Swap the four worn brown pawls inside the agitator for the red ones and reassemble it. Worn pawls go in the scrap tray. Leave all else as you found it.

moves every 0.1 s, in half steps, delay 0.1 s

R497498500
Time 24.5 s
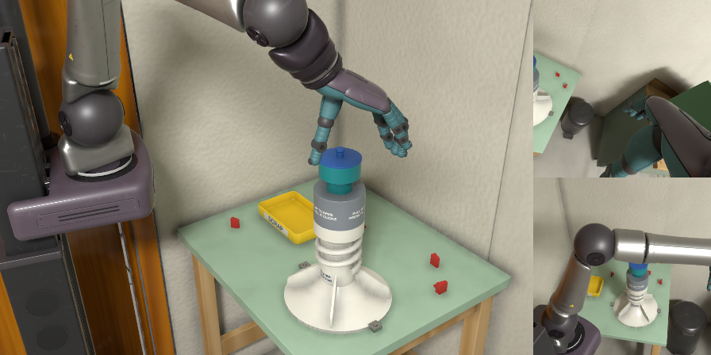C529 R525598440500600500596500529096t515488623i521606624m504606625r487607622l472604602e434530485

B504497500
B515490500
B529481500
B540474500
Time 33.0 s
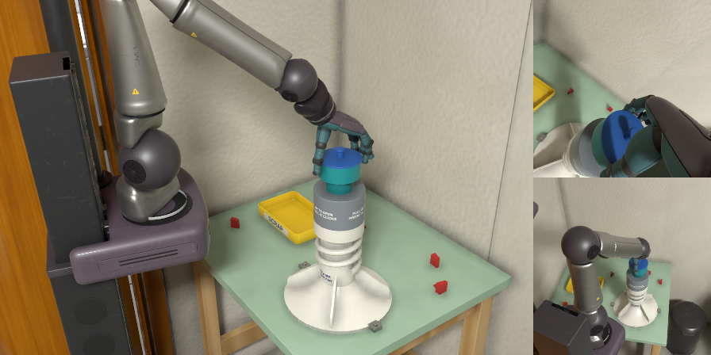C529 R529648526500600500583500555089t515491624i521597625m504595625r488594622l473595607e437543503

Ri500495500m500501500r500495500l500494502
Rt500508502i500500501m500498500r500498500l499500500
Rt500517503i500496501m500496500
Rt501525503i500491501m500493500r500497500
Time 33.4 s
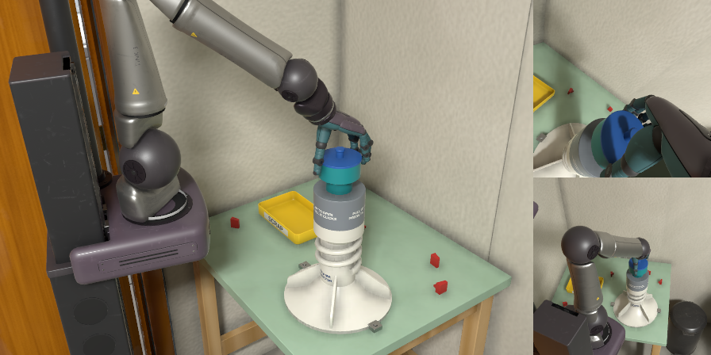C529 R529648527500600500583500555086t515493624i521594626m504595625r488590622l473587610e437543503

Rt501523502i500487501m500493500
Rt500521502m500492500r500496500l500503499
R500496500r500495500
R500480500
R498460499
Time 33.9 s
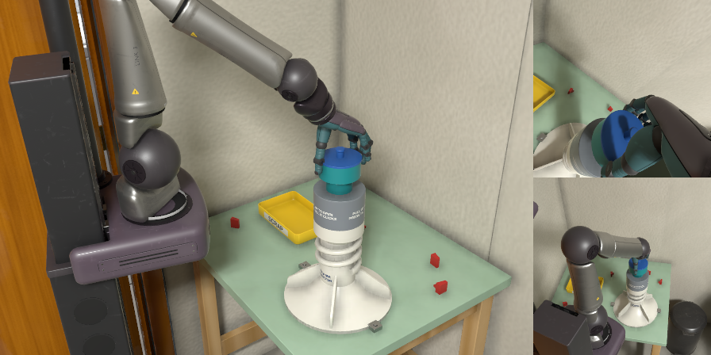C529 R529648526500600500583500555082t516497625i521593626m504594625r487590622l473590609e437543503

R498442499
R497434500
R495444511
R486460527
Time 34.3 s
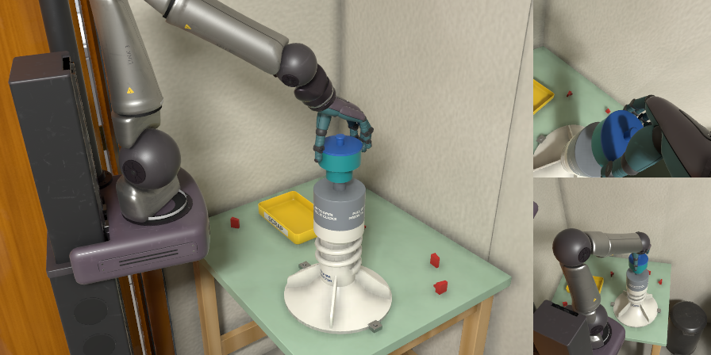C529 R529639527500600500583500555082t516497625i521593626m504594625r487589622l473590609e432544506

R471484558500498500500
R453502587500494500500t498520502r501496500e461506516
R435526608500492500500
R422544619500490500500
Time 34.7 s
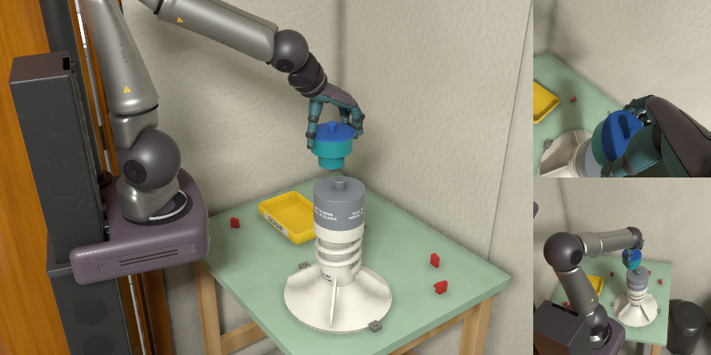C529 R524637536500600500582500557082t515497625i521593626m504594625r487589622l473590609e426544508

R413564617502488501500
R407578608502486501500
R407590591502484501500
R413596570500484500500
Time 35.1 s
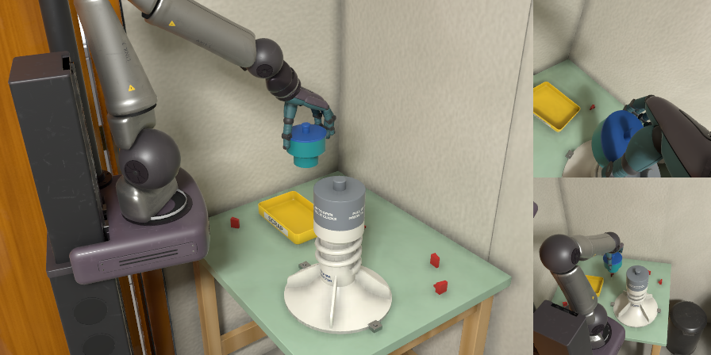C529 R511647554500600500579500562082t514496625i521593626m504594625r487590622l473590609e424545508

R429584547500486500500
R449568527
R466548517501494498500
R476534510e550500489
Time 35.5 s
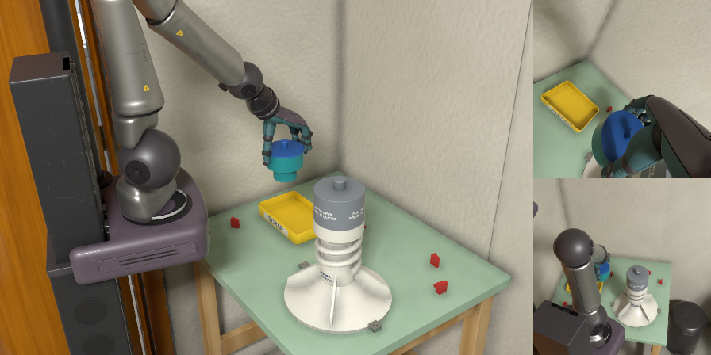C529 R500660562500600499574500567082t514496625i521593626m504594625r487589622l473590609e433544505

R483524507500496500500e541498495
R486520505502496501500t500520502i499489501e542492500
R486524505e535498506
R488524503502496501500e521500515
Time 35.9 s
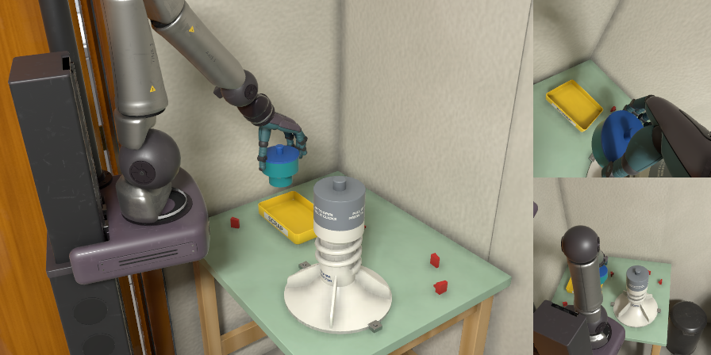C529 R498663563500600500573500568082t514496625i521593626m504594625r487589622l473590609e438543503

R487520501e510502520
R486522499500496500500e509502526
R478540499500496500500e518504543
R468564499500492500500
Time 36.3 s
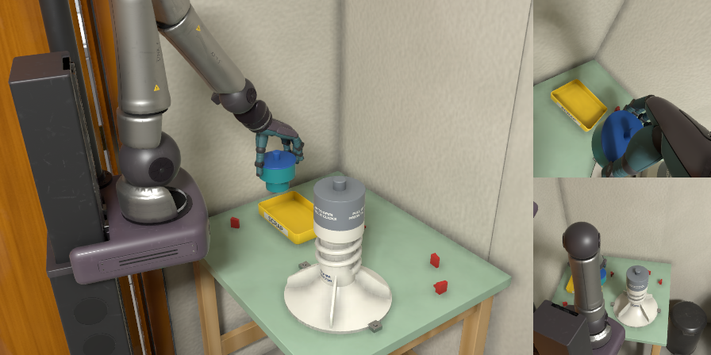C529 R496667564500600500572500569082t514496625i521593626m504594625r487589622l473590609e441544506

R457598494498490499500
R452626485498490499500
R452642478500490497500
R455648473500490497500
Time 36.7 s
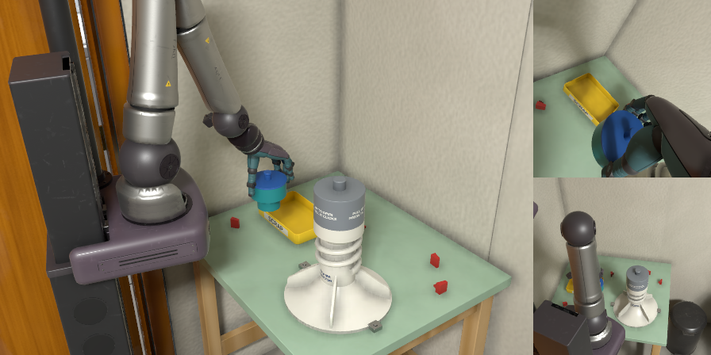C529 R489682563500600500568500573082t514496625i521593626m504594625r487589622l473590609e450546520

R464648472
R470644473
R479632478
R486614485
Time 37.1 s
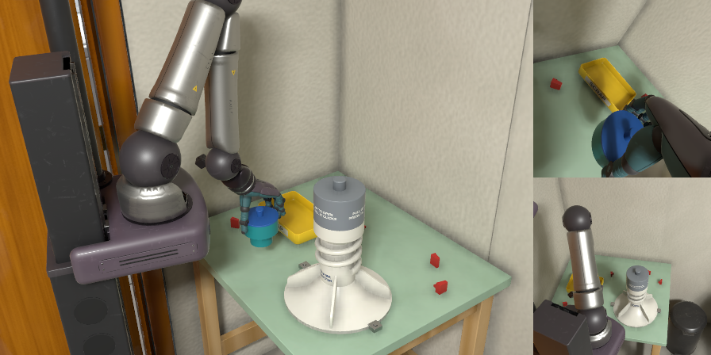C529 R484706559501600499566500575082t514496625i521593626m504594625r487589622l473590609e471565549

R491588491t501519502i498489501m501493500
R495564494
R498538496
hold
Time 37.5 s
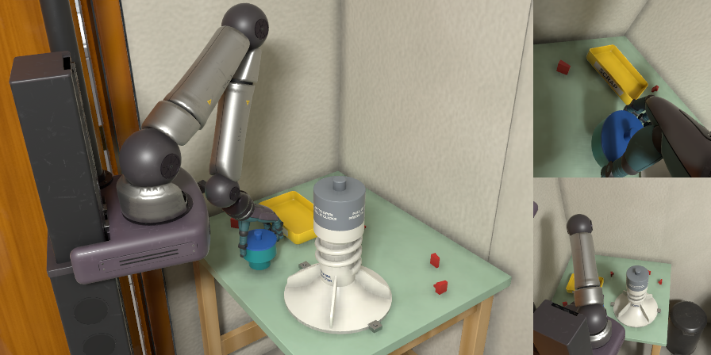C529 R483720558501600500566500575082t515496625i520593626m504594625r487589622l473590609e483586563

hold
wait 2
Rt500510501i500494500m500496500r501498500
R498500499t500499500i500499500m500499500r500499500l500501500
R498498499t500498500i500502500m500502500r500502500l500502499
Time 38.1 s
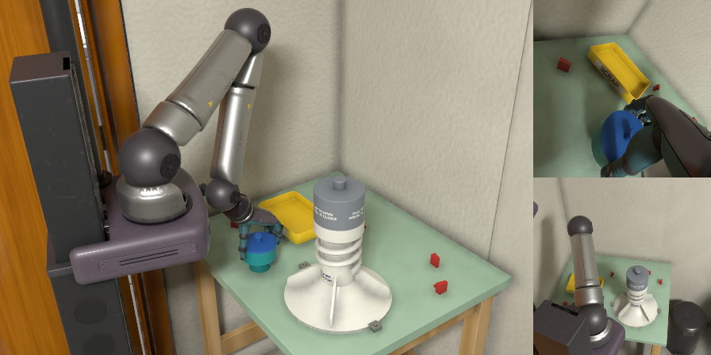C529 R483721558501600500566500575083t515496625i520593626m504594625r488589622l473590609e484589564

R498494499t500497500i500505501m500505500r500505500l500504499
R498482499t500493498i500511499m500515499r500518500l500511495
R498468499t500486493i500517495m500517497r500522497l499517491e482458484
R500446497t500487493i500514494m500512497r500516497e469430468
